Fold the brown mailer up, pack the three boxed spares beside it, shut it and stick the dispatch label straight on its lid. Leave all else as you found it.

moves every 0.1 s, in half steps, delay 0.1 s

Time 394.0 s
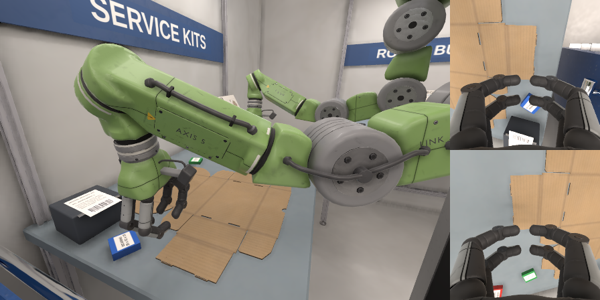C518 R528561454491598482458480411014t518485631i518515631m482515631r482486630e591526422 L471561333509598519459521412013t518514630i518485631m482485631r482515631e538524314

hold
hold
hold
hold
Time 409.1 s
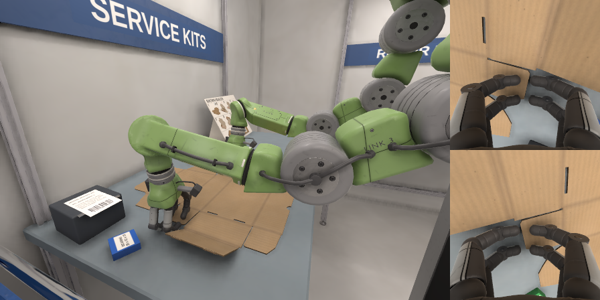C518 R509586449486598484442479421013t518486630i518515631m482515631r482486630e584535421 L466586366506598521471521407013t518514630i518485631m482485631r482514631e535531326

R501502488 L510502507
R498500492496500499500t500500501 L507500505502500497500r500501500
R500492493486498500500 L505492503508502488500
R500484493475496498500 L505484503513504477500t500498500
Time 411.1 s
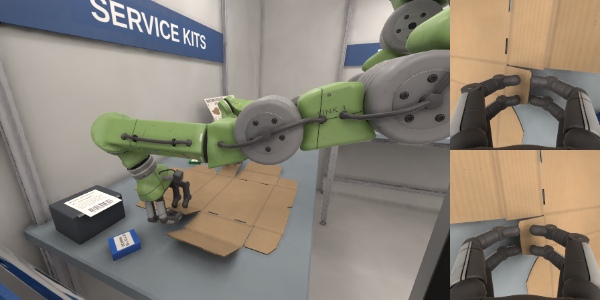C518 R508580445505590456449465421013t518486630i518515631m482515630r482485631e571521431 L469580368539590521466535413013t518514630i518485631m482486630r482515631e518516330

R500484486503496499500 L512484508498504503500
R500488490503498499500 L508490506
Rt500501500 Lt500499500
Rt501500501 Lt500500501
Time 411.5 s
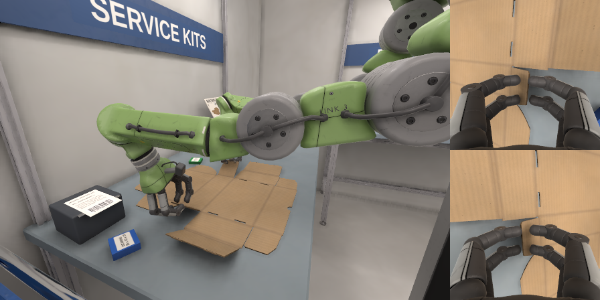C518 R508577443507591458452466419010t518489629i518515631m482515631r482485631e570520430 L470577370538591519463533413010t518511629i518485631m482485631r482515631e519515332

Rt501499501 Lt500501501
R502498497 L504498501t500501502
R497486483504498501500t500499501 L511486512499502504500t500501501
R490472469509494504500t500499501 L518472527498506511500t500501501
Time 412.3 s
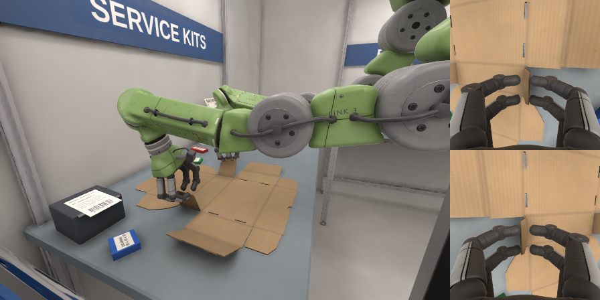C518 R504571435506594466456472415013t519486630i518515631m482515631r482485631e570520424 L474571377531594516457528414013t518514630i518485631m482485631r482515631e525516335

R474504446506508516500 L529506554510492514500r500499500
R477518448504508519500r500501499 L528518548514492515500
R481530453504504519500 L527528542513496513500
R482536459509502516500r500502499 L525536539507498514500
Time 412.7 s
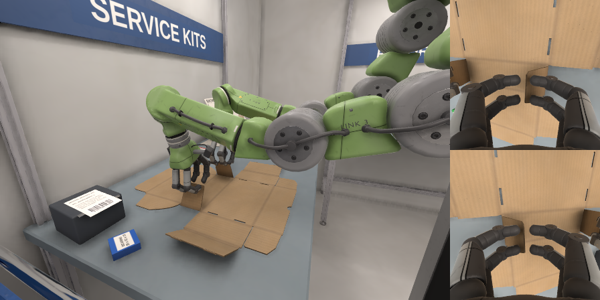C518 R497572424494595471455471415013t519486631i518515631m482515631r482484631e573527417 L480573389520595522458529414013t518514631i518485631m482485631r482515631e533524337

R488544475513500506500 L515544525497500515500
R497550491515500496500 L506550509488500511500
R501540498513500495500 L500540500490500508500
R503526502r500499500 L499526497495500504500
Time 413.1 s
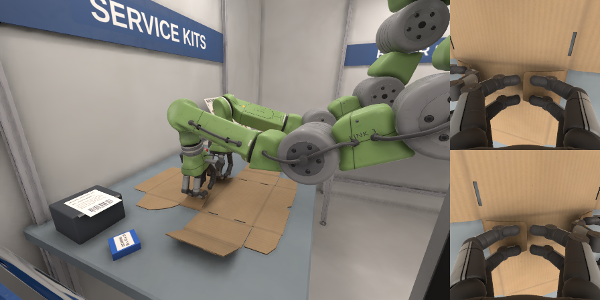C518 R495582418489597479456476413013t519486631i518515631m482515631r482486630e575532412 L483582395511597521456523413013t518514631i518485631m482485631r482514631e539529338

R503514502 L502516497
R506514499 L505514496t500502501
R518514495t499498502r500498502 L519514494r500502502
R534514489498498499500t499497503r500497503 L537514489499498497500t500503503r500503502
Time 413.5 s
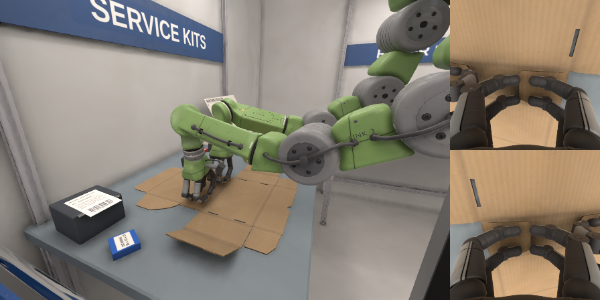C518 R495585419490598482456479413011t519487628i518515631m482515631r482487629e575533411 L482585395509598519456521413011t518513629i518485631m482485631r482513629e539530338

R545512484498496499500m500500499 L550512483499496497500
R547512484t500495505r500496504 L553512483t500504504r500504504
R547512484498498499500 L550514483499496497500r500504504
R543508486499496497500t500495505r500495504 L547508484t500505505r500504504
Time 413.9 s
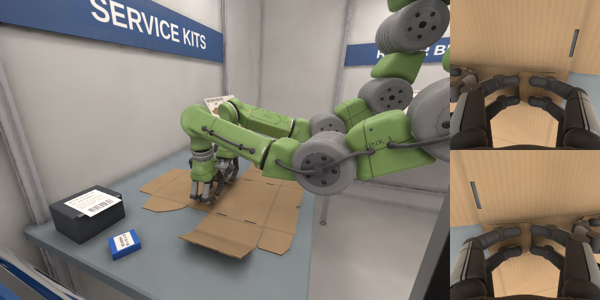C518 R501585417490598482458480412012t518488628i518515631m482515631r482488629e581536409 L489585392508598519457520412011t518513628i518485631m482485631r482513629e546534335

R527474492t500494505r500495504 L530474489499498497500r500505504
R511434502t500494505r500495504 L505434493t500505505r500505504
R503408521r500499500 L485408487r500501501
R508412537t500501499r500502498 L477412470t500500499r500498498
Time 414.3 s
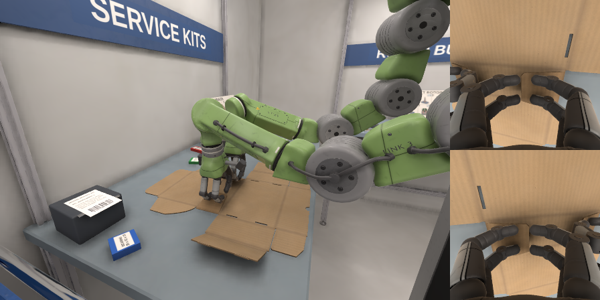C518 R507578415491598482459480411017t518482633i518515631m482515630r482483633e585536408 L495578390508598519459520411016t518517633i518485631m482485631r482517633e549534333

R510434560t500503498 L459432453t500497497
R506456584t500504497 L438454441
R497476600 L421476439
R489492604e471464550 L411494442e466484496
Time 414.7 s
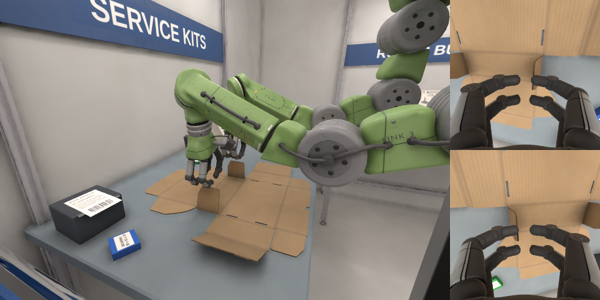C518 R508564428491598482459480411015t518484632i518515631m482515630r482485631e582528414 L486564381508598519459521411014t518516631i518485631m482485631r482515631e543526331

R481508599 L412508452e440474495
R475518587500496500500 L417518465500504500500e441470498
R462538563500490500500 L427538489500510500500
R447556542502484501500 L435556514499518502500
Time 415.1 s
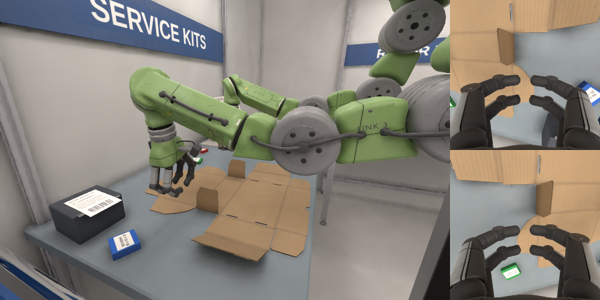C518 R503566449492598480460479411014t518485631i518515631m482515630r482485631e574522425 L467566371510598519458521412014t518515631i518485631m482485631r482515631e531520330

R443566527502480501500 L442566528501520503500
R446568519501482503500 L450568531502518501500
R463556508502488504500 L469556520502512501500
R483540500502496504500 L488540511
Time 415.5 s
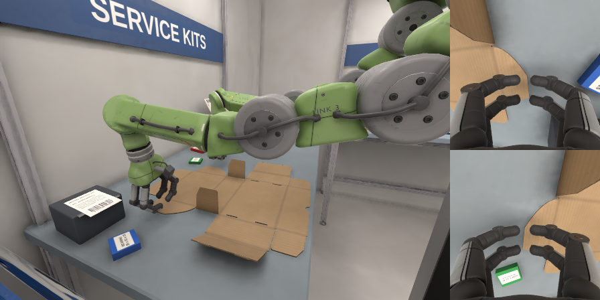C518 R492579456496598479472479406014t518485631i518515631m482515630r482485631e562516432 L454579375514598517447522418014t518515631i518485631m482485631r482515631e517515335

R498520496 L502522504
hold
hold
R501500498
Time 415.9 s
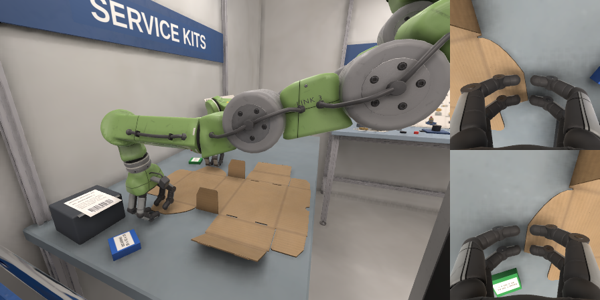C518 R489585457495598479474479406014t518485631i518515631m482515630r482485631e560516433 L452585377514598517445522420014t518515631i518485631m482485631r482515631e515514337

hold
hold
R499506494 L504506498499498502500
R498510492500498500500 L507512497
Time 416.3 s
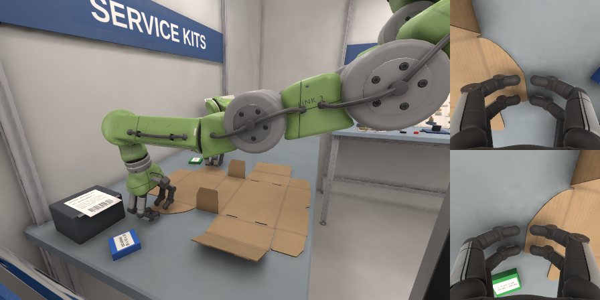C518 R489585457495598479474479406014t518485631i518515631m482515630r482485631e560515433 L452585377513598517445521420014t518515631i518485631m482485631r482515631e515514337

R498508489 L509510501500498500500
R499504487 L510504507
R501502488 L510502507
R501500491499500502500 L507502505503500499500
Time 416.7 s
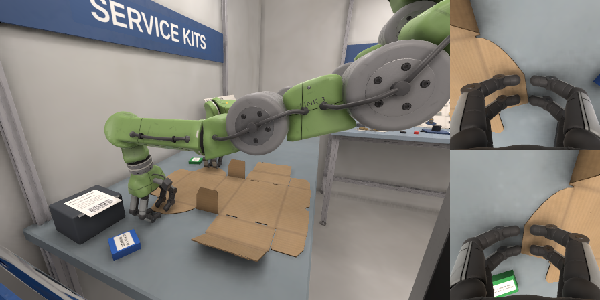C518 R488586455495598480475479406014t518486630i518515631m482515630r482486630e559515432 L452587377512598517446521419013t518514630i518485631m482485631r482514630e516515337

R502494494492500509500 L505494503513498499500
R501486496488502518500t501499500 L505486503522498503500
R501482496494508527500 L505482503524494514500r500498500
R503482492503512531500r500503499 L506482502520488524500
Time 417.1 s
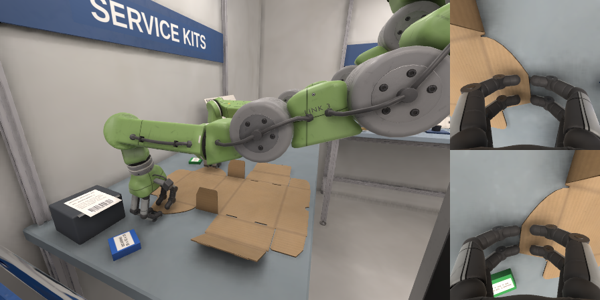C518 R487585454489596475476473407014t518485631i518515631m482515630r482483632e562518432 L453585379511596525446527420014t518515631i518485631m482485631r482517632e518519334

R504484491508512524500r500504498 L508484503515486520500r500496499
R500486493505512518500t499501500r500505498 L507486505511488515500r500495498
R495490494501512513500r500506497 L503490507508488510500r500494498
R495492494500512507500r500507497e506506495 L502492508507488505500e514524497
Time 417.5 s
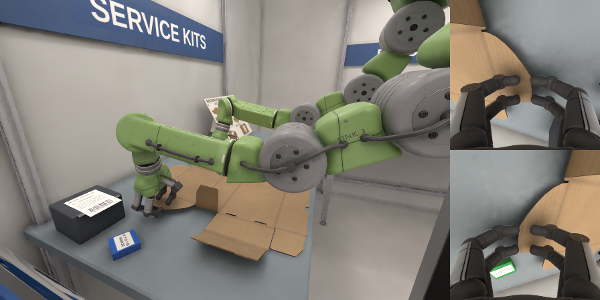C518 R487582454470593480472472408014t519485631i518515631m482515630r482482632e573529427 L453582379494593536450528418014t518515631i518485631m482485631r482518632e529529329

R496488492499510504500t500501500r500507497 L502488511505492503500r500493497
R496486488r500508497 L507486512502496501500t500498499r500492496
R496484485499504502500t500502499i500497499m500498499r500506497 L509482511503498499500t500497499
R497484486t500505497i500494497m500495497r500506496 L509484511503498499500r500494497
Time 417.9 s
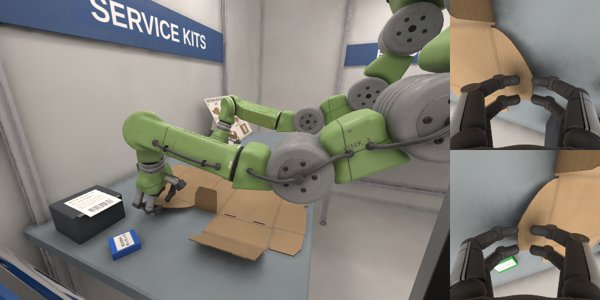C518 R486580453465592483467471410016t518483632i518515631m482515630r482484631e575530426 L453580380489592538455529416016t518517632i518485631m482485631r482516632e531532329

R498490489t500505498i500500499m500500501r500498501 L506490509501498498500t500494498r500501501
Rt500505498i500502501 Lt500493498r500503502
Rt500505499m500503502 Lt500493497
Rt500506498 Lt500493497r500502501
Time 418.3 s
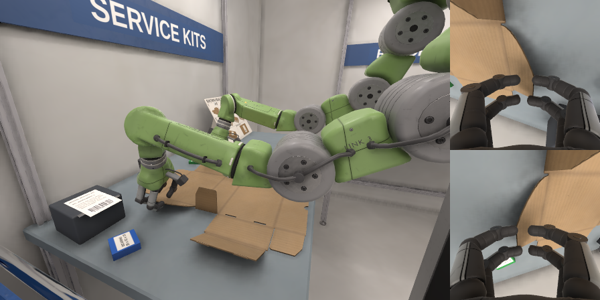C518 R485578452464592483466470411015t518482631i518514630m482514631r482487630e575530425 L453578381490592538456530416016t518517632i518485631m482485631r482513630e531532329

hold
Rt500506498 Lt500494497r500501500
Rt500506498
Rt501507498 Lt500494498
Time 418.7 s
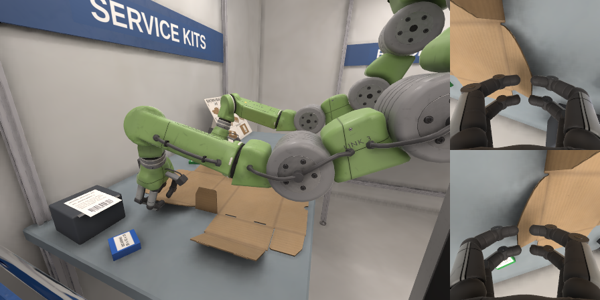C518 R485578452464592483466470411015t518484631i518514631m482515631r482486631e575530425 L453578381490592538456530416014t518515631i518485631m482485631r482514631e531532329

R500500493
hold
hold
R500498493497504498500 L504496505499496497500
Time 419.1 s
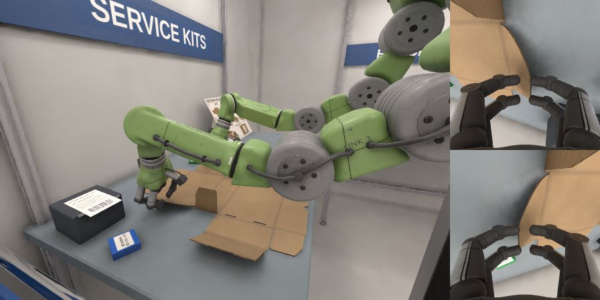C518 R485577452464592483466470411013t519485631i518514631m482515631r482486631e575530425 L453578381490592538456530416013t518514630i518485631m482485631r482514631e531532329

R498492492495508497500 L505490506499492494500
R496486488495508497500t499505499 L508484510502492494500
R494480484495508497500t499504499 L508482513501492496500
R493478478498506496500 L509480518498494496500t501498500
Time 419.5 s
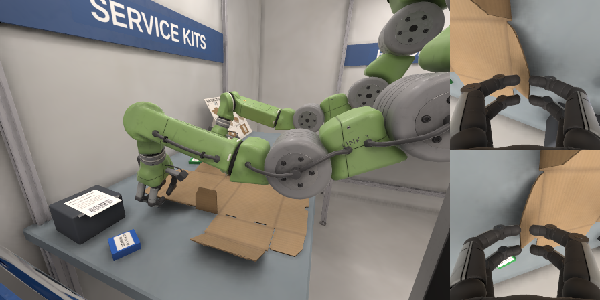C518 R485576452465592482462469413011t519487630i518514631m482515631r482486631e574529426 L453576382491592538460531414011t518512630i518485631m482485631r482514631e530531330

R491478474501502496500t500502499 L511478522495498497500
R489482473502502494500t500501499 L514480526494500498500t500500501
R489484470502502494500t500500499 L516482530494500498500
R488486468502498494500t500499500 L517488531495500497500
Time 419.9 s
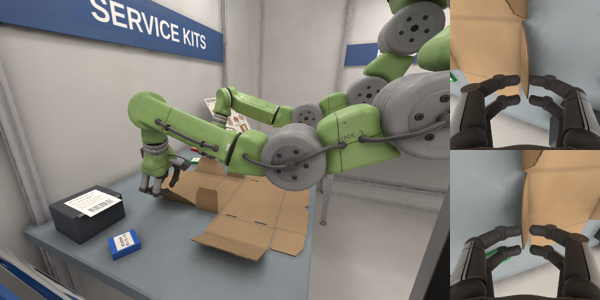C518 R483572447468593483459470414010t518489630i518514631m482515631r482486631e571527424 L455572386492593535462530412011t519512630i518485631m482485631r482514631e530529333

R486492464500496493500t500499500 L518494534496502495500t500500499
R484500463498494492500 L520500538496506492500t500501500
R484508460497492491500t500499500 L522508539496510492500t500501500
R483518457491490489500 L522518542497510486500
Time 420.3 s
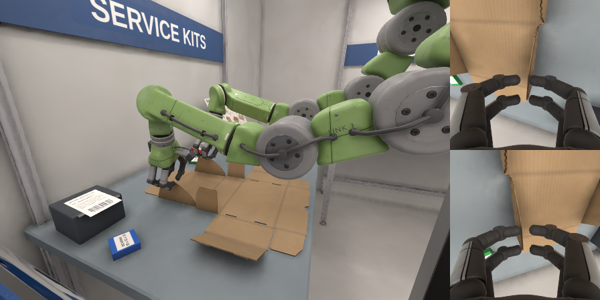C518 R480570440474595482460472413012t518487630i518514631m482515631r482486631e567524422 L459570394496595532461528412012t519513630i518485631m482485631r482514631e528526337

R484522455487492487500 L522522539498508482500
R492514473491496492500t500500501 L515514525499504487500t500501500
R498504489t500500501
hold
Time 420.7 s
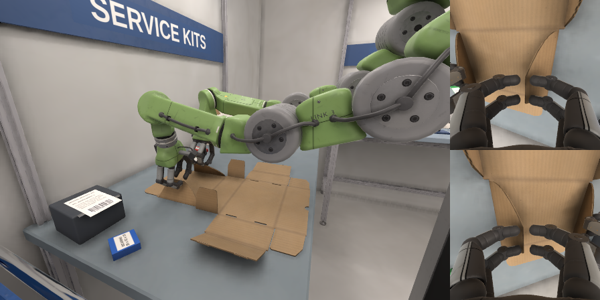C518 R477574432483595475462470412013t518486630i518514631m482515631r482486631e560519421 L463574401508595530459530414013t519514630i518485631m482485631r482514631e524521343

hold
hold
R503500499
R501504498498500499500 L502502501498500499500t500500501
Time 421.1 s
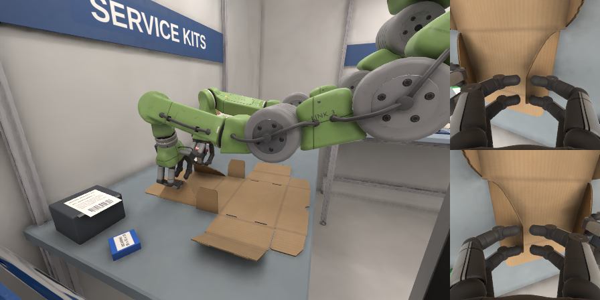C518 R477574431482595475462470413013t518485631i518514631m482515631r482486631e560520421 L463574401508595530459531414014t519515630i518485631m482485631r482514631e524521343

R497518486499500494500 L508516513496500495500
R494534477501500488500 L514534522493500493500t500500501
R498542482506500487500t500499501 L514544515487500498500
R506542492513500492500 L511544502484500506500
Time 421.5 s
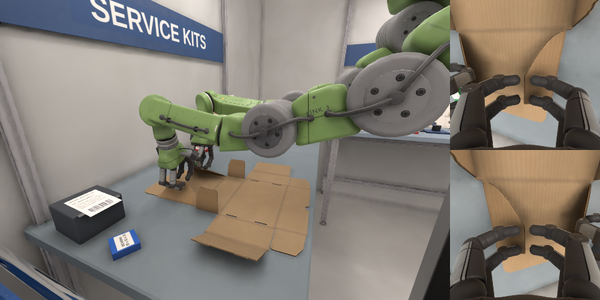C518 R476578429487596474461471413012t518486630i518514631m482515631r482486631e558518421 L464578404511596527460529413013t519514630i518485631m482485631r482514631e523519345

R509532497512500496500 L508534496488500507500
R508518498 L508518496
R506510499503500499500r500499501 L505510496499498502500r500501501
R506504499t500498501r500498501 L505502496
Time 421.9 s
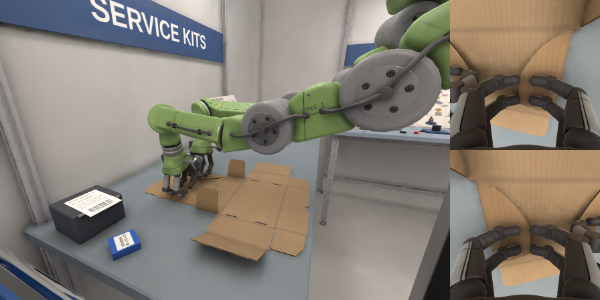C518 R476584428491598481460479411012t518486630i518514631m482515631r482486630e556518418 L465585404508598519459521411012t519513630i518485631m482485631r482514630e524519348

R508466498t500497502 L506466495r500502502
R512424501 L507422490t499502503r500503502
R520404516t500499501 L507398478500500500500t500501501r500501501
R536412529 L519404469r500500499
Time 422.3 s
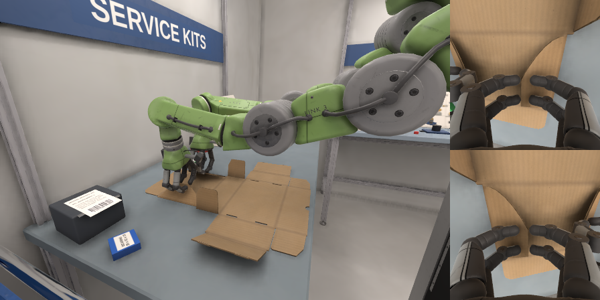C518 R477578429491598481460480411014t518484631i518514631m482515631r482485631e558518418 L466578403508598519460520411013t518515631i518485631m482486631r482515631e525519347

R557434544t500501500r500501500 L546432478t500500499
R577458555t500501499 L575460496
R581478565 L594480518
R579488573 L601492533
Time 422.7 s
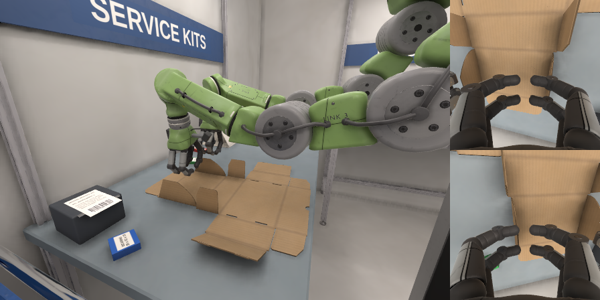C518 R488564437491598482460479411014t518485631i518514631m482515631r482485631e565518421 L475563399507598519460521411014t518515631i518485631m482486631r482515630e531521344

R578494577 L605498538
R575496578 L605498538
R575496578 L603498537
R571496570 L597498532
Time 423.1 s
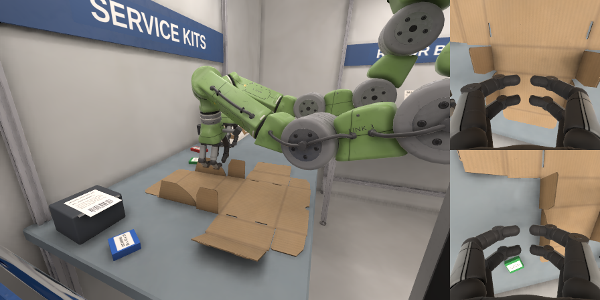C518 R504562453491598481460479411013t518485631i518514631m482515631r482486631e575520427 L496562407507598519460520410014t518515631i518485631m482486631r482515630e544526344

R546496543 L561498520
L523498506
hold
R498498496
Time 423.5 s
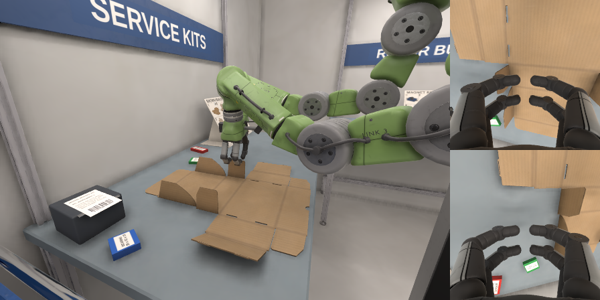C518 R514562464491598481460479411013t518485631i518514631m482515631r482486631e580520430 L510562412507598518460520410014t518515631i518485631m482486631r482515630e550529345

hold
hold
hold
R501496498 L504498498
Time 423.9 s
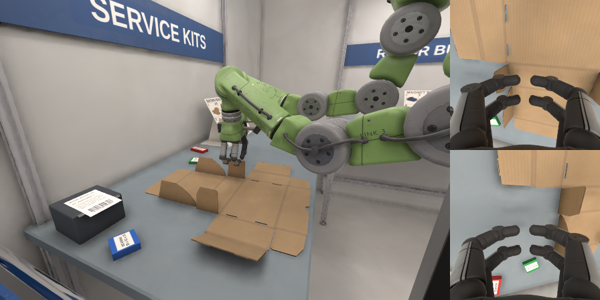C518 R514562464491598481460479411013t518485631i518514631m482515631r482486631e579519430 L509562412508598519460520411014t518515631i518485631m482486631r482515630e550529345

hold
hold
L499498497
hold
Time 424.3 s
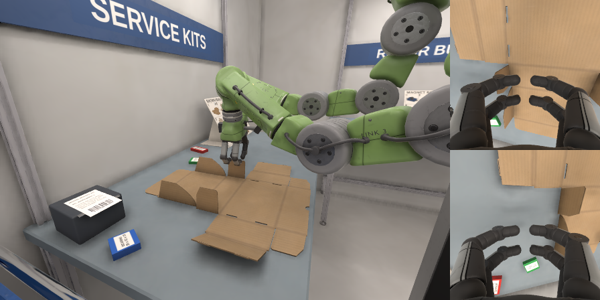C518 R514562464491598481460479411013t518485631i518514631m482515631r482486631e579519430 L510562412508598519460520411014t518515631i518485631m482486631r482515630e550529344

B496499500
B484498501
B469497502
B456496503
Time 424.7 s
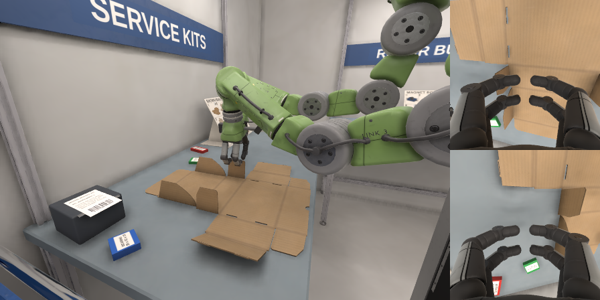C518 R515562463492598481460479411013t518485631i518514631m482515631r482486631e582519430 L511563411509598518460520411014t518515631i518485631m482486631r482515630e553529344

B449495503
B448494503
B454495503
B468497502
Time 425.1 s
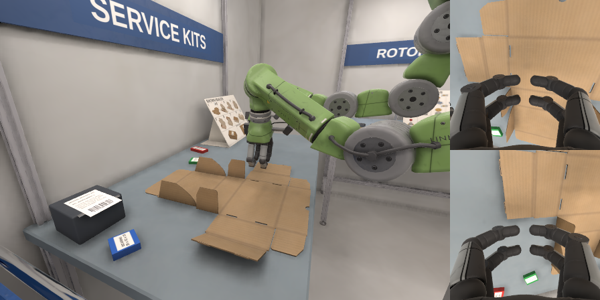C518 R536561454491598481461479410013t518485631i518514631m482515631r482486631e601519422 L532561403508598519461521410014t518515631i518485631m482486631r482515630e572529336

B485499501
R486506503
hold
hold
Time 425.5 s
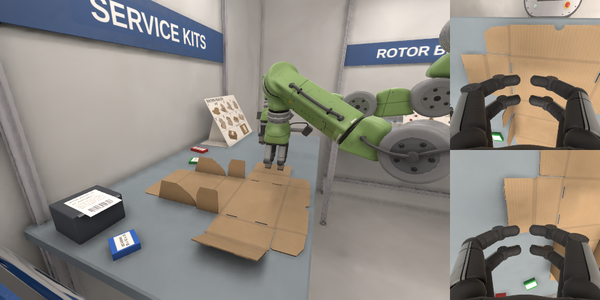C518 R543561451491598481461479410013t518485631i518514631m482515631r482486631e608519420 L539561400507598519461520410014t518515631i518485631m482486631r482515630e580529333

hold
hold
hold
hold
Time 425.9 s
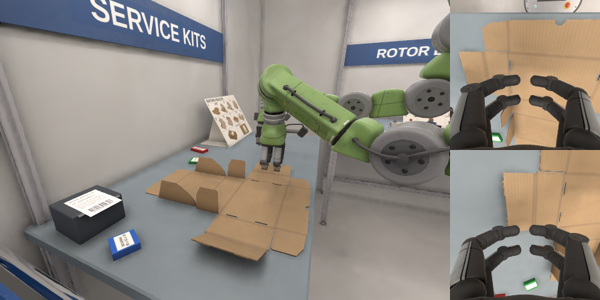C518 R542562452492598481461479410013t518485631i518514631m482515631r482486631e608519419 L538562400508598519461520410014t518515631i518485631m482486631r482515630e580529333

hold
hold
R521536505496500502500 L516524530
R545568512489502505500 L534548560497502501500
